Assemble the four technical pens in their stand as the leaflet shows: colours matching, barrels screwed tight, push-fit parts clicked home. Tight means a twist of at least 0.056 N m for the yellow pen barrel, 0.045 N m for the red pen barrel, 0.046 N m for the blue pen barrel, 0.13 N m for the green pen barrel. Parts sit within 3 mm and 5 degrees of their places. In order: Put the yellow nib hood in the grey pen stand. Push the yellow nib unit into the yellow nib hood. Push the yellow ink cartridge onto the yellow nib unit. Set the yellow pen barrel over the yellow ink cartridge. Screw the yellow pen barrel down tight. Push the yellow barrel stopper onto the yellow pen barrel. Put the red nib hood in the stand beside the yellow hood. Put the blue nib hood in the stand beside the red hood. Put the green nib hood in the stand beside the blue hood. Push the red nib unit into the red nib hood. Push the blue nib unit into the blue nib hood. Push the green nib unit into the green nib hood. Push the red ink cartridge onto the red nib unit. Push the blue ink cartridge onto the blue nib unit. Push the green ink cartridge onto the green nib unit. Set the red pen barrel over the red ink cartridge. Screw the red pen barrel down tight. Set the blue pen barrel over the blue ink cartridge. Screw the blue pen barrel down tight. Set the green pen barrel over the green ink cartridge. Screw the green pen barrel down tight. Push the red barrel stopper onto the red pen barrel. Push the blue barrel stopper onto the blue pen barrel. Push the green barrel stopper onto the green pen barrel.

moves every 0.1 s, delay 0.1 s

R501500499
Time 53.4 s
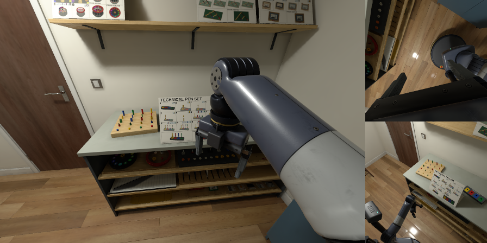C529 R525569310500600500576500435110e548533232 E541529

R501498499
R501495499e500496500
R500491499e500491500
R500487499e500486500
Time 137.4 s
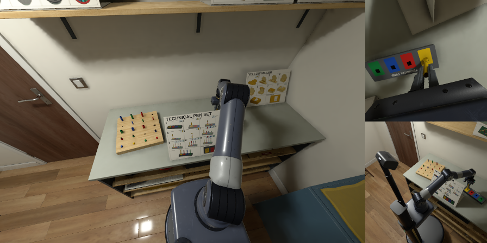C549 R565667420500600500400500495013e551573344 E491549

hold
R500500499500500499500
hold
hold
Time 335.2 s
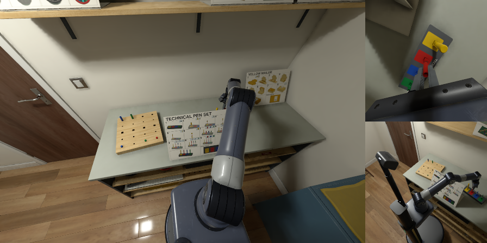C549 R582667421500600500429501571013e558578345 E491549

R500500499501554501500
R499500499501554501500
R499500500501553501500
R499500500501553501500
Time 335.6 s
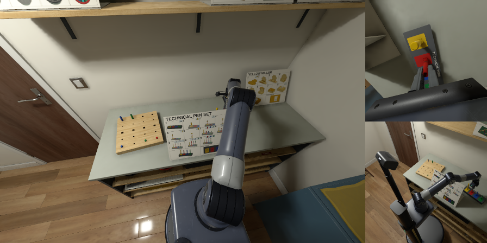C549 R582667421501600500502500600013e558578345 E491549

R499500500501553501500
R499500500502554501500
R499500501502554500500
R499500501502554500500
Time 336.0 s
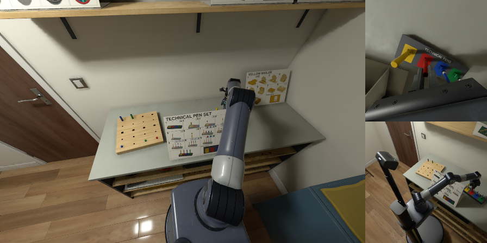C549 R582667420500600499574500567013e559578345 E491549

R499500501502554501500
R500500501502553501500
R500500501502553500500
R500500501502554500500
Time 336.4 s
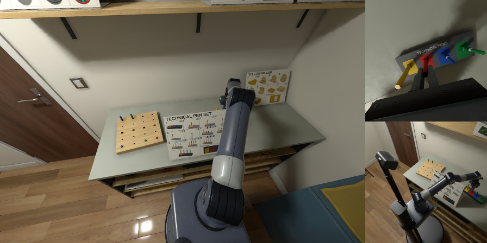C549 R581667420500600499600500501013e559579345 E491549

R500500501502553500500
R501500500502553500500
R501500500502553500500
R500500500502553500500
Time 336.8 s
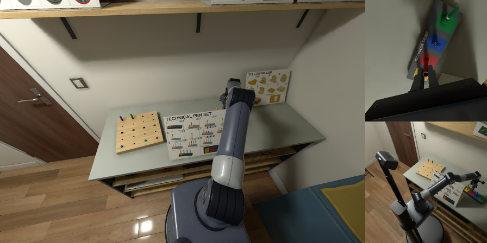C549 R581667420500600499562499421013e559579345 E491549

R500500500501554500500
R500500500501554500500
R500500500501553500500
R500500500501553500500
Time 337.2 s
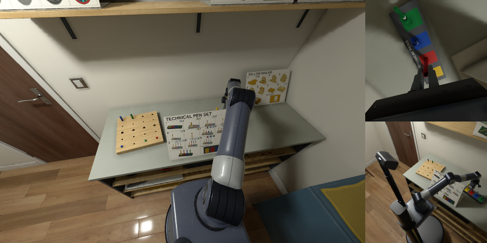C549 R581667421500600499485499401013e559579345 E491549

R500500500501553500500
R500500500501553500500
R500500500501554500500
R500500499501554500500
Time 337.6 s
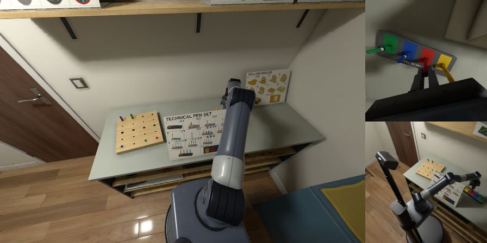C549 R581667421500600499424499435013e559579345 E491549

R500500499501550500500
R500499500501531500500
R500499500501511500500
hold
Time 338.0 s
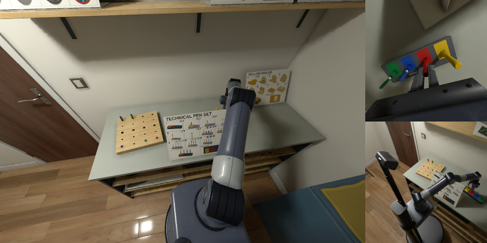C549 R582667421500600500400500507013e559579345 E491549

hold
R500500500500500500510
hold
hold
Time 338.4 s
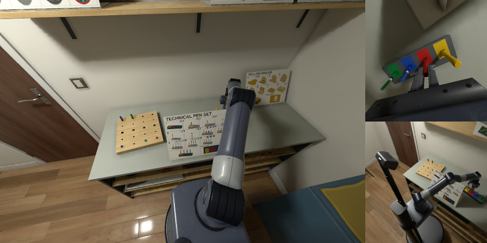C549 R582667421500600500400500509013e559579345 E491549

hold
R500498498501496500500
R500499499501477500500
R500499499500457500500
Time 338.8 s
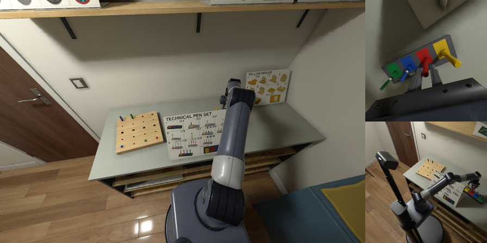C549 R582667421500600500400500506023e559578345 E491549

R499499499500448500500
R499499499500446500500
R500499499500446500500
R500499499500446500500
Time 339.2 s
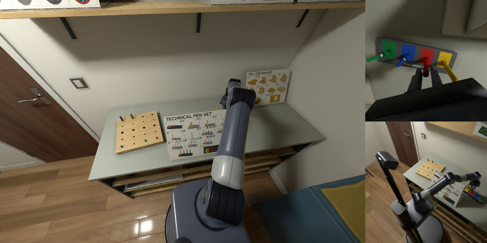C549 R581667421500600500421500439023e559578344 E491549

R500499499500447499500
R500499499500447499500
R500499499499446500500
R500499499499447500500
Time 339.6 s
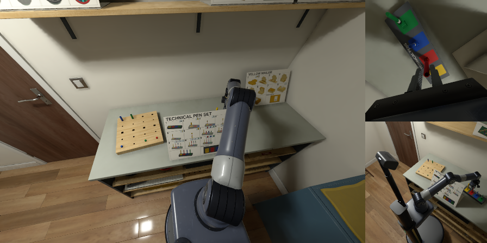C549 R581667421500600500481500402023e559578344 E491549

R500499499500447500500
R500499499500446500500
R500499499500447500500
R500500499499447500500
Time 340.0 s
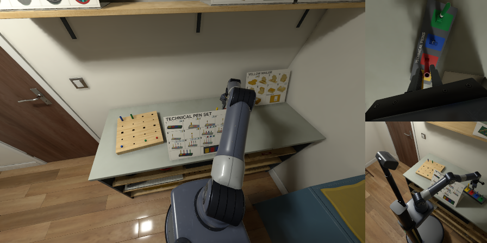C549 R581667421500600500559500419023e559578344 E491549

R500499499499446500500
R500499499500447500500
R499499498500447500500
R500499499500446500500
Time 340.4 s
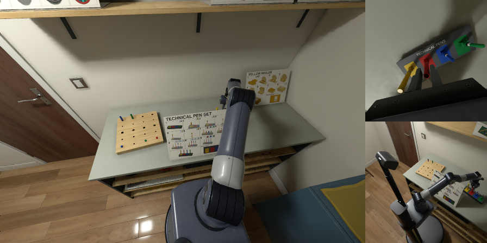C549 R582667421500600500600500497023e559578345 E491549

R500499500500447500500
R500499499500446500500
R499499498500447499500
R500499499500447499500
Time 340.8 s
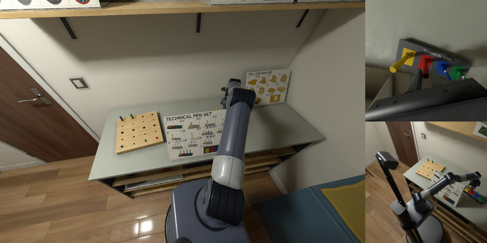C549 R581667421499600500570500571023e559578345 E491549

R500499499500447500500
R500499499500447500500
R500499499500446500500
R500499499500446500500
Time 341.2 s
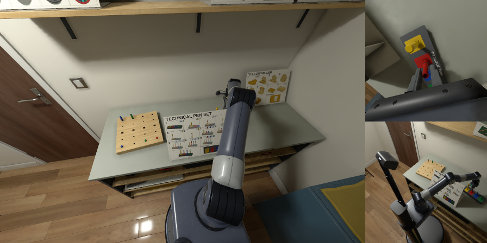C549 R581667421500600500497500600023e559578344 E491549

R500500499500447500500
R500499499500451499500
R500499499500469499500
R499499499500489500500
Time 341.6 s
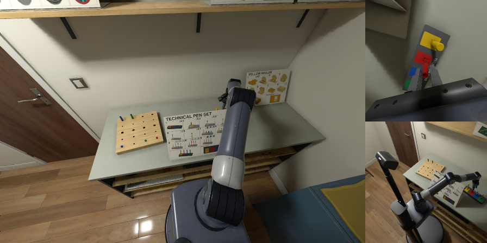C549 R582667421500600500432500573023e559578344 E491549

hold
R500499499500500500477
hold
hold
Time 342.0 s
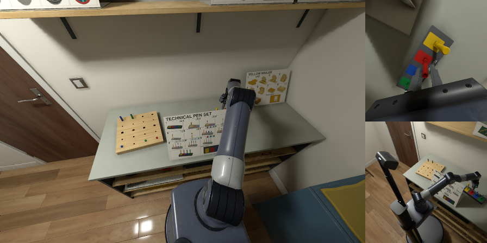C549 R581667421500600500420500559022e559578344 E491549

hold
R500499500500502500500
R500499500500508500500
R500500499501517500500
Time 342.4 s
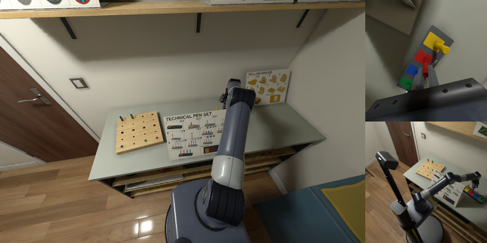C549 R582667421500600500420500560013e559578345 E491549

R500500499501530500500
R499500499501542500500
R499500500501548500500
R499500500501549501500
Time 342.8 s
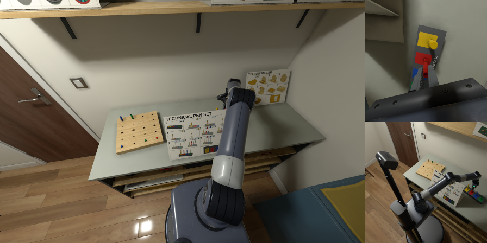C549 R582667421500600500453500588013e559578345 E491549

R500500500501548501500
R499500500501549501500
R499500500501549500500
R499500500502548500500
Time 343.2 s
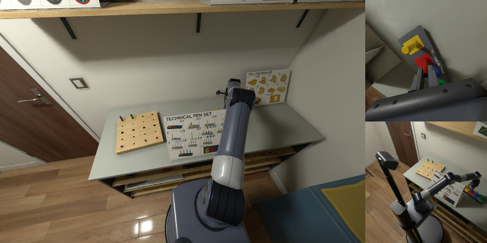C549 R582667421500600499517501599013e559579345 E491549

R499500500502549501500
R500500500502549501500
R500500501501548500500
R499500501501548500500
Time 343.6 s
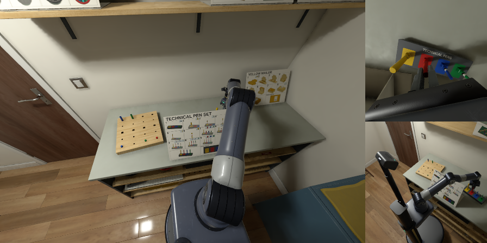C549 R582667420500600499579500561013e559579345 E491549

R499500501502549500500
R500500500502549500500
R500500501502549500500
R500500501502549500500
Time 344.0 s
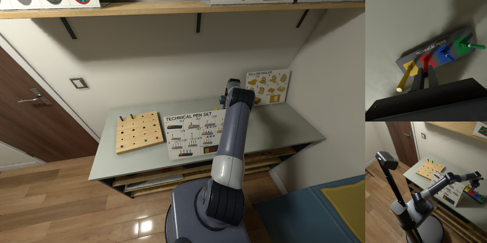C549 R581667420500600499598499482013e559579345 E491549

R500500501502549500500
R500500500502546500500
R499500499501529501500
hold
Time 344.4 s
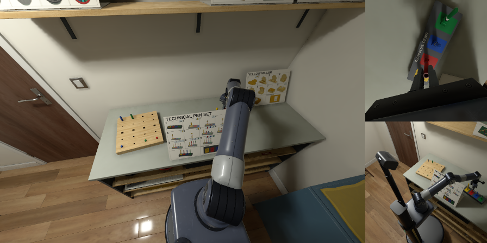C549 R582667421501600500568499427014e558578345 E491549

hold
hold
R499500499501500501517
hold
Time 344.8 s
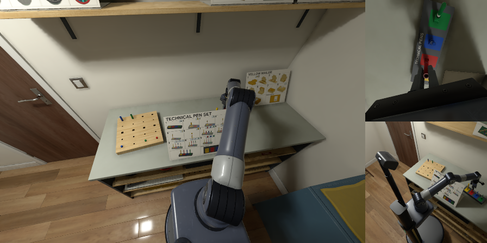C549 R582667421501600500555499416013e559579345 E491549

hold
hold
R500499499500500500500
hold
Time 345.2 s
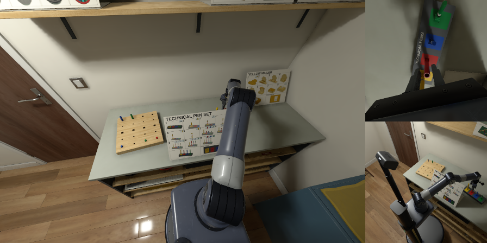C549 R582668421500600500555500416030e559578344 E491549

hold
hold
R500489499
R499479499
R496474499500499500500
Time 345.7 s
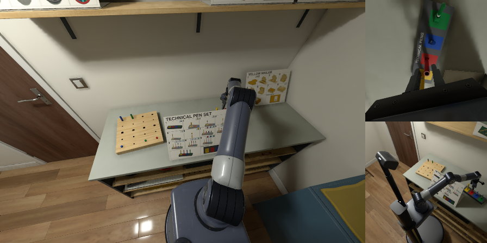C549 R581664421500600500555500416030e559578344 E491549

R490475499500498500500
R478480500501495499500
R466487501501492498500
R456493501502489497500
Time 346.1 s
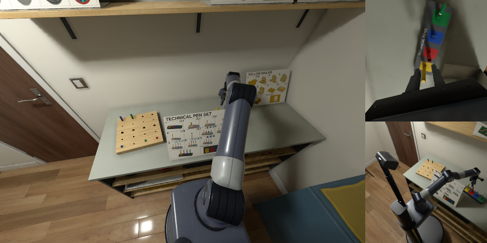C549 R574655421501600501559500420030e555571342 E491549

R451496501502488497500
R448498501502488498500
R447500502502487498500
R448500501503487498500
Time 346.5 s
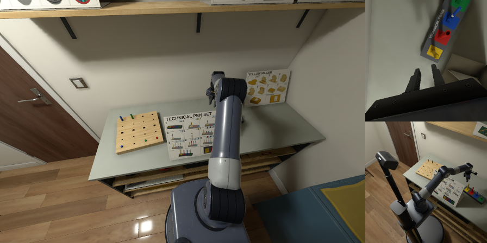C549 R556654422504600504571500430030e544565340 E491549

R447500501503487498500
R447500502503487498500
R448500502503487499500
R451500502503488499500
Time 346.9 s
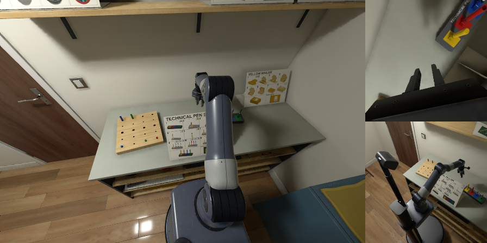C549 R529655423507599510585500448030e532562339 E491549

R457499502502490499500
R469499501502493500500
R482500500501496500500
R492499499501498500500
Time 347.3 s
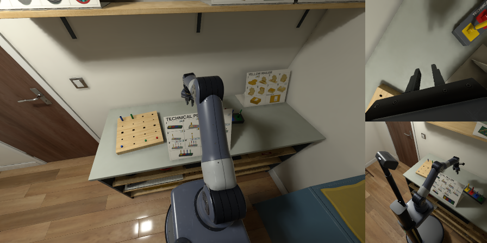C549 R513655423506599514591500459030e523562338 E491549

hold
R501499499
hold
hold
hold
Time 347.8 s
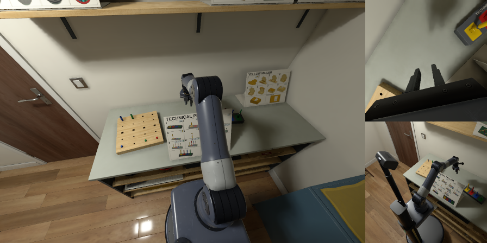C549 R511655423506599515592500461030e522562338 E491549

R501499499
R502499499
hold
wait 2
B500503500
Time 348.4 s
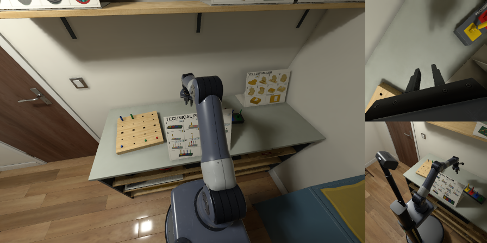C549 R512655423506599515592500461030e522562338 E491549

B499512500
B498524500
B497537500
B496547500
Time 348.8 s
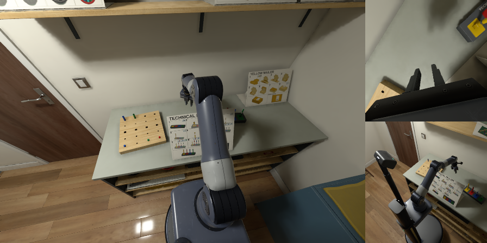C549 R511655423506599515592500461030e523562338 E491549

B495554499
B495559499
B495562500
B495562500
